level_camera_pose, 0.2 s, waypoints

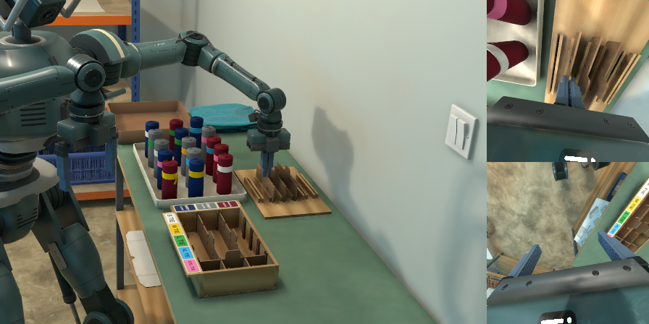R -269 631 1341, 0 100 0, 59 0 81, 110. L 114 852 1895, 0 100 0, 96 0 28, 2. Base. Camera 921, 2 40 92, 100 -6 0
R433658585500600500559500581110 L528713724500600500596500528002 B500500500

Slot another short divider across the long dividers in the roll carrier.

L528709723500600500596500527000
